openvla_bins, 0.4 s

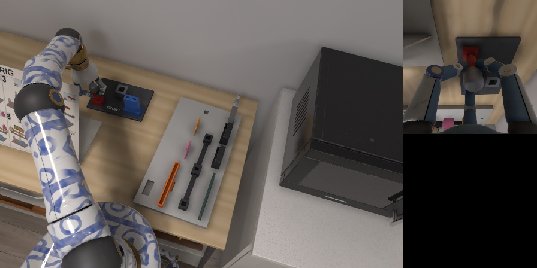R -391 -154 1130, -2 47 88, 69 -63 35, 17, tips 0 -12 146, 16 10 146, -16 10 146. Base. Camera 1018, 8 -49 -87

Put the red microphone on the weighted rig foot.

128 130 132 128 128 128 4 128 127 129 129 128 129 127 129 129 128 128 128
